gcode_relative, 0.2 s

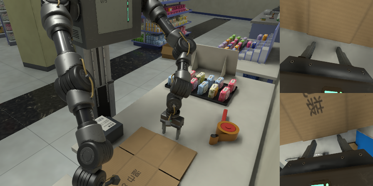R 572 -465 794, 0 0 -100, 99 17 0, 68. L 480 54 792, 0 0 -100, -99 -17 0, 68. Base. Camera 931 -617 1494, -62 61 -49, 70 72 0

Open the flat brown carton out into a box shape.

T1 G91 G1 X-0.8 Y8.2 Z1.7 A-0.5 B-0.1 C0.5 S68.5
T2 G91 G1 X2.3 Y-12.9 Z2.2
